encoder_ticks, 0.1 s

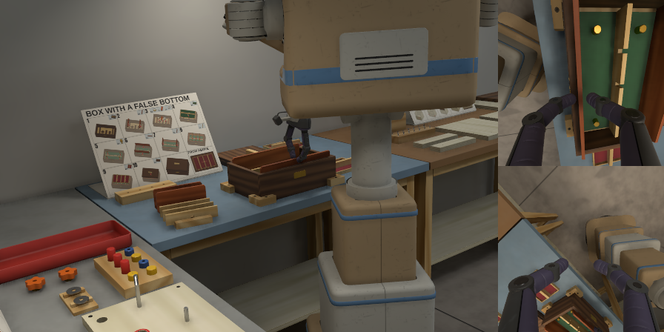R joints 116 35 -115 133 -69 9 15, 292 -237 1073, 0 0 -100, -99 16 0, 34, tips 0 -25 146, 0 25 147. L joints 91 6 -122 118 -69 -19 51, 290 156 933, 14 9 -99, 84 51 16, 13, tips 0 15 146, 0 -14 146. Torso joints 632. Base. Camera -1376 326 1381, 96 -2 -27, -4 -100 -7
3367,2442,744,3563,1260,2148,2219,34,0,-25,146,0,25,147,3083,2122,665,3386,1264,1828,2626,13,0,15,146,0,-14,146,632,0,0,2048

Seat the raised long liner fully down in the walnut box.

3367,2442,744,3564,1260,2148,2219,34,0,-26,147,0,26,147,3075,2124,660,3379,1269,1819,2617,13,0,16,146,0,-14,146,632,0,0,2048
